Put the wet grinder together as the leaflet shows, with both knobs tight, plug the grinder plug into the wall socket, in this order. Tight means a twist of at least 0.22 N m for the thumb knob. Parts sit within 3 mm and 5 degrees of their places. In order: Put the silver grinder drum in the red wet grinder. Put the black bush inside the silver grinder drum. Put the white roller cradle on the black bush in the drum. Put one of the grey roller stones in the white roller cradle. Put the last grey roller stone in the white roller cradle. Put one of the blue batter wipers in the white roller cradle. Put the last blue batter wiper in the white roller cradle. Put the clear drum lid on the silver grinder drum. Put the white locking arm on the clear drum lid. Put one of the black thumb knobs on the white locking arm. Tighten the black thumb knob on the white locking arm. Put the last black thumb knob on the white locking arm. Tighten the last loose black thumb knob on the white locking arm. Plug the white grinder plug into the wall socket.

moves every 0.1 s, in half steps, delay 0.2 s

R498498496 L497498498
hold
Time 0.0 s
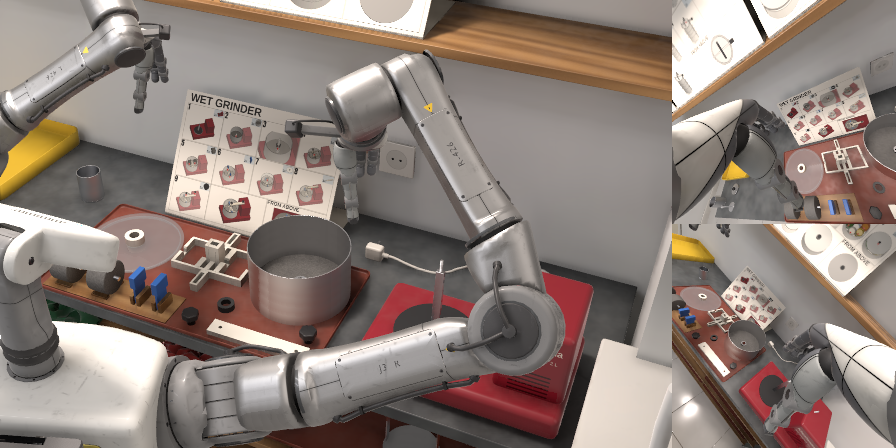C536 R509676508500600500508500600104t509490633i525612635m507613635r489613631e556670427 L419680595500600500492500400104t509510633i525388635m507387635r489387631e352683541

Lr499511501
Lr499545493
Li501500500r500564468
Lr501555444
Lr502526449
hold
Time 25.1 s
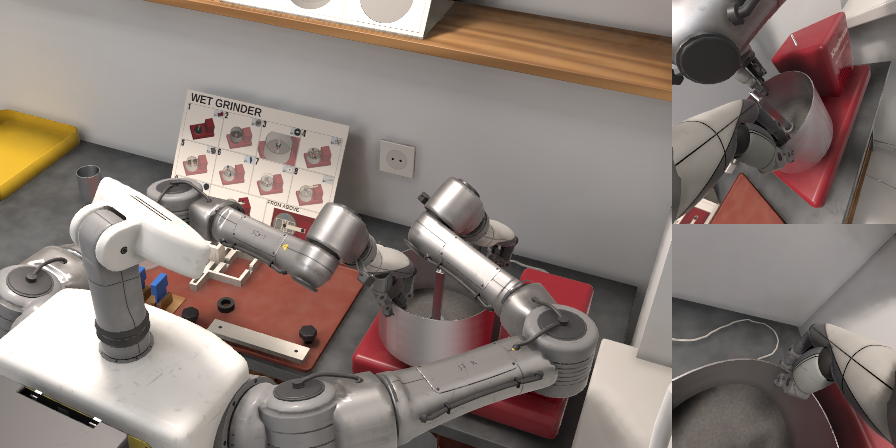C536 R575757561499600501586500552000t518545633i522556635m506556634r489546560e580711460 L529756533499600500414499449000t518455634i525443635m510443634r489454560e430724562

Rt495537478i496482491 Lt502462478m498513493
Rt495537478 Lt502462478m499514492
Rt495537479 Lt501462478
Rt495537479 Lt501462478m500515491
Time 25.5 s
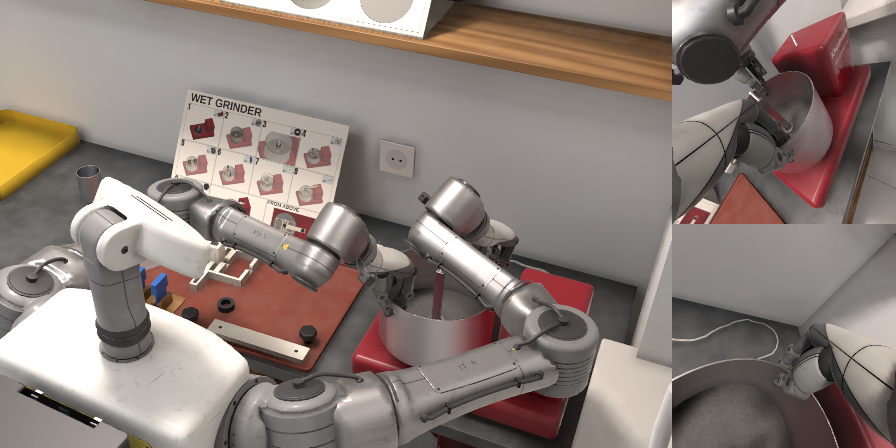C536 R575757561499600500586500552000t518545633i524556635m506556634r489546560e581711460 L529756533499600500414499449000t518455634i525443635m506443634r489454560e430723562

R495496497t498527487i497488494m500489494 L494498498t500472486i497516492m499510494
R495500497t498508497i499496498m500497498 L495502497t500491497i499505498m498504498
R495502497t500499500i500501500m499500500 L495504497t500501500i500499500m496499501
R494504498m498500500
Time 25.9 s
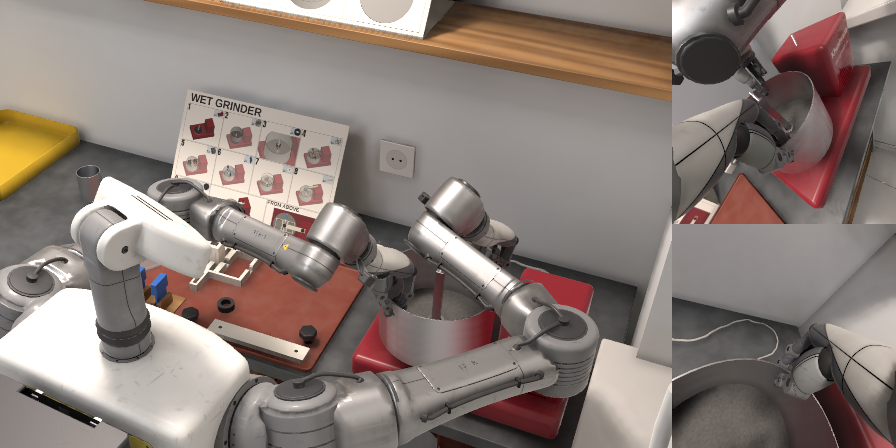C536 R575757561499600501586500552000t518544633i526556635m507556634r489546560e581711460 L529757533499600500414499449000t518455634i525443635m509443633r489454560e430724562

Rt500499500i499500500m499500500 Lt500501500m499499500
Rt500499500i499500500m500501500 Lt500501500i499500500
Rt500497499i500503499m500503499 Lt500503500i499497500m500497499
Rt499493500i500508499m500508499r500499503 Lt499509500i500493500m500492500r500501504
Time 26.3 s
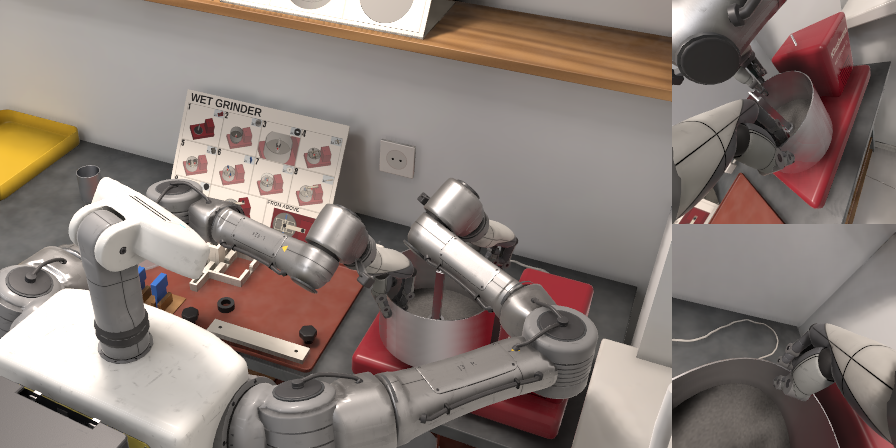C536 R575757560500600501586500552000t517543633i526558635m506558635r489546560e580711461 L529757533499600500414500449000t517457634i525441635m506441635r489454560e430724562

Rt499491501i500512500m501511500r500499506 Lt498511500i500488499m501487500r500503507
Ri500509501m501508501 Lt498512500i501488500m501487501r500503507
Ri500503501m501503501r500499506 Lt498511500i501488500m501488501r500501506
Rr500499505 Lt498511500i501489501m500490501r500500504
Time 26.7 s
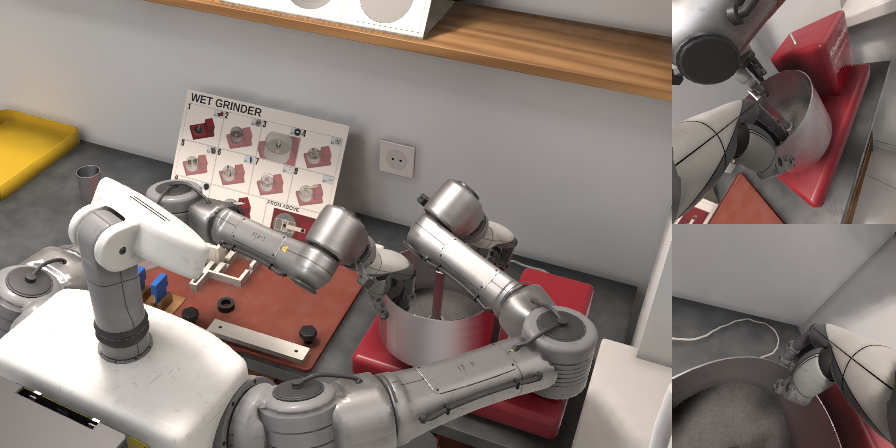C536 R575757560499600501586500552013t516537633i526566634m506566634r489545563e580712461 L529757533499600500414499449015t516464634i525434635m506433634r489455564e430724562

Rr500498504 Lt498511500i500489500m500489500r500500503
Lt498511500i500489500m500489500
Lt498511500i500490500m500489500r500500501
Rr500500501 Lm500494500
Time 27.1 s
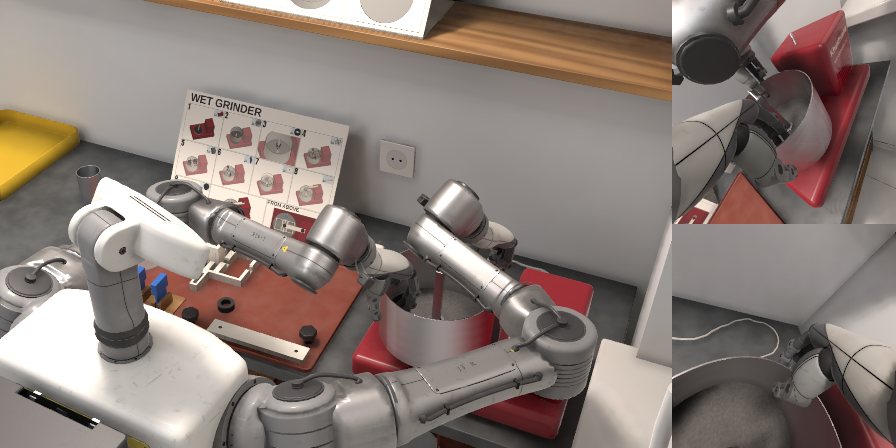C536 R575758560499600501586500552020t516533634i526569635m507569635r489544570e580712461 L529757533499600500414499449043t514478634i525419636m507418635r489456570e430724562

Lm500498500
hold
hold
hold
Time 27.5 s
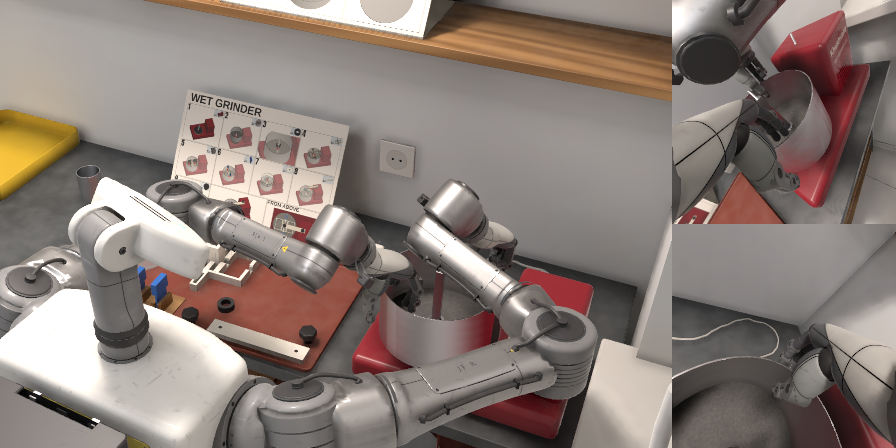C536 R575757560499600501586500552020t516533634i526569635m507569635r489543572e580712461 L529757533499600500414499449063t512489634i526409636m507409635r489456571e430724562

R497496498
L496496500
R498494499
L498496499
R496494500 L498494499
R496492500 L497490498
R497484498 L496482500
R497466498 L496464500
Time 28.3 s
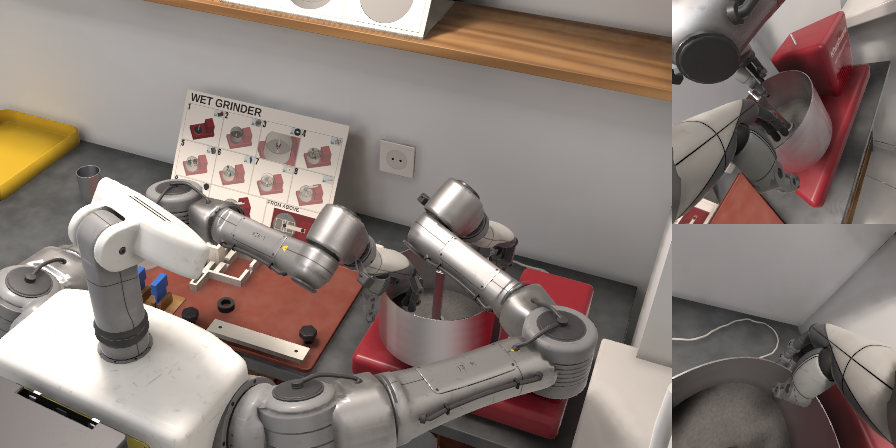C536 R575757560499600501586500552020t516533634i526569635m507569635r489543572e580712461 L529757533499600500414499449063t512489634i526409636m507409635r489456571e430724562

R498448499 L491444503
R501434498500496500500 L477434516
R505428496498488499500 L462434533499502497500
R509432497500478500500 L442448553495502497500
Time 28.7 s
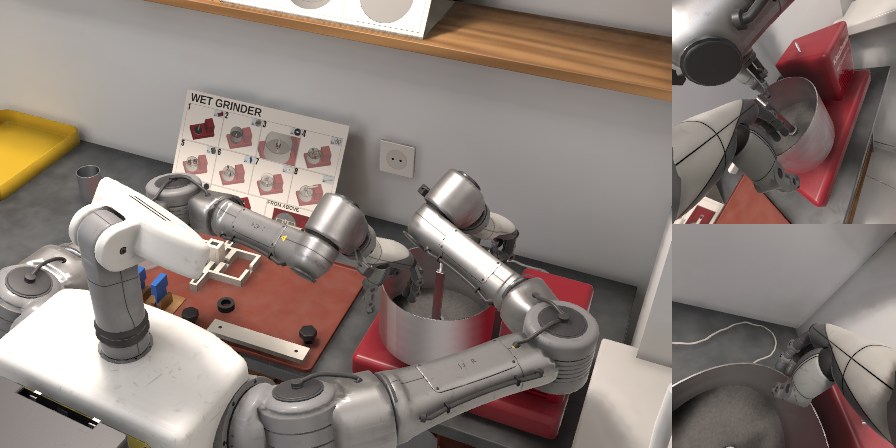C536 R575751560499600501586500552020t516533634i526569635m507569635r489543572e580709461 L528750533499600500414499449063t512489634i526409636m507409635r489456571e430720562

R513444499500468500500e508470477 L425470568493502496500
R517458499501460498500 L412492577492502497500
R520468499501454498500 L404510578494504498500e379518524
R523474498500452500500 L400524573495504497500e373524516
